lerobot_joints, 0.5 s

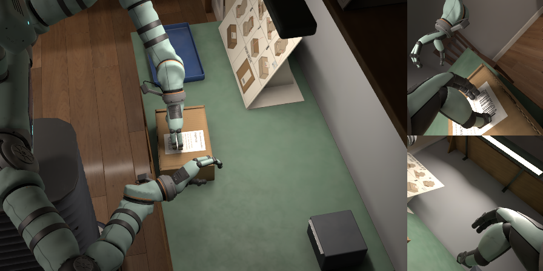R joints 51 80 -66 130 -20 -58 128, 533 -208 956, 75 23 -62, 59 18 79, 51, tips 12 8 104, 18 71 105, 3 72 105. L joints 122 35 -127 97 -6 20 95, 471 -19 881, 0 -2 -100, -1 100 -2, 38, tips 13 -14 105, 18 -64 105, 4 -64 105. Torso joints 207. Base. Camera 363 -1068 2095, 12 65 -75, 98 -19 -1
{"right_j1.pos": 51.0, "right_j2.pos": 79.7, "right_j3.pos": -66.3, "right_j4.pos": 129.8, "right_j5.pos": -20.3, "right_j6.pos": -58.3, "right_j7.pos": 128.3, "right_grip.pos": 63, "right_thumb_x.pos": 12.3, "right_thumb_y.pos": 7.7, "right_thumb_z.pos": 104.5, "right_index_x.pos": 17.9, "right_index_y.pos": 71.3, "right_index_z.pos": 105.4, "right_middle_x.pos": 2.9, "right_middle_y.pos": 71.6, "right_middle_z.pos": 105.1, "left_j1.pos": 121.7, "left_j2.pos": 35.2, "left_j3.pos": -127.1, "left_j4.pos": 96.9, "left_j5.pos": -5.8, "left_j6.pos": 20.3, "left_j7.pos": 95.1, "left_grip.pos": 47, "left_thumb_x.pos": 13.0, "left_thumb_y.pos": -14.0, "left_thumb_z.pos": 104.5, "left_index_x.pos": 17.8, "left_index_y.pos": -64.0, "left_index_z.pos": 105.4, "left_middle_x.pos": 3.8, "left_middle_y.pos": -64.5, "left_middle_z.pos": 104.7, "t1.pos": 207.2, "forward.pos": 0.0, "left.pos": 0.0, "turn_left.pos": 0.0}

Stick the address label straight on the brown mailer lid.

{"right_j1.pos": 51.1, "right_j2.pos": 79.7, "right_j3.pos": -66.3, "right_j4.pos": 130.0, "right_j5.pos": -20.0, "right_j6.pos": -58.5, "right_j7.pos": 128.1, "right_grip.pos": 64, "right_thumb_x.pos": 12.4, "right_thumb_y.pos": 7.4, "right_thumb_z.pos": 104.5, "right_index_x.pos": 17.8, "right_index_y.pos": 71.5, "right_index_z.pos": 105.4, "right_middle_x.pos": 3.0, "right_middle_y.pos": 71.8, "right_middle_z.pos": 105.2, "left_j1.pos": 125.6, "left_j2.pos": 41.4, "left_j3.pos": -128.6, "left_j4.pos": 102.3, "left_j5.pos": -4.1, "left_j6.pos": 18.9, "left_j7.pos": 97.0, "left_grip.pos": 55, "left_thumb_x.pos": 14.0, "left_thumb_y.pos": -10.5, "left_thumb_z.pos": 104.6, "left_index_x.pos": 17.8, "left_index_y.pos": -69.0, "left_index_z.pos": 105.4, "left_middle_x.pos": 3.8, "left_middle_y.pos": -68.5, "left_middle_z.pos": 105.7, "t1.pos": 207.1, "forward.pos": 0.0, "left.pos": -0.1, "turn_left.pos": 0.0}
